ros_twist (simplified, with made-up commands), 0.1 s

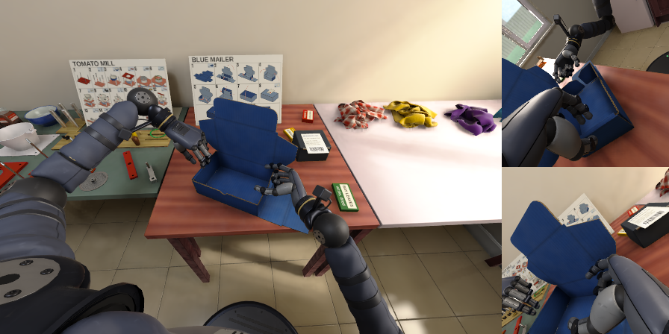R 474 83 109, 12 97 -20, 99 -12 3, 47, tips 14 5 123, 15 89 124, 6 43 75, -10 40 66, -22 39 60. L 481 299 103, 7 -15 -99, 13 98 -14, 26, tips 15 -27 124, 23 -68 125, 6 -67 125, -10 -40 66, -22 -39 60. Base. Camera 127 23 522, 66 19 -73, 28 -96 0

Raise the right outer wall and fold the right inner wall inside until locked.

right_twist: {linear: {x: -0.048, y: -0.059, z: 0.046}, angular: {x: -0.30, y: -0.03, z: 0.11}}
right_gripper: {position: 0.047}
right_thumb: {thumb_x: 0.000, thumb_y: 0.000, thumb_z: 0.000}
right_index: {index_x: 0.000, index_y: 0.000, index_z: 0.000}
right_middle: {middle_x: 0.000, middle_y: 0.000, middle_z: 0.000}
right_ring: {ring_x: 0.000, ring_y: 0.000, ring_z: 0.000}
right_little: {little_x: 0.000, little_y: 0.000, little_z: 0.000}
left_twist: {linear: {x: -0.017, y: 0.007, z: 0.002}, angular: {x: 0.00, y: 0.00, z: 0.00}}
left_gripper: {position: 0.026}
left_thumb: {thumb_x: 0.000, thumb_y: 0.000, thumb_z: 0.000}
left_index: {index_x: 0.000, index_y: 0.000, index_z: 0.000}
left_middle: {middle_x: 0.000, middle_y: 0.000, middle_z: 0.000}
left_ring: {ring_x: 0.000, ring_y: 0.000, ring_z: 0.000}
left_little: {little_x: 0.000, little_y: 0.000, little_z: 0.000}
cmd_vel: {linear: {x: 0.000, y: 0.000}, angular: {z: 0.00}}
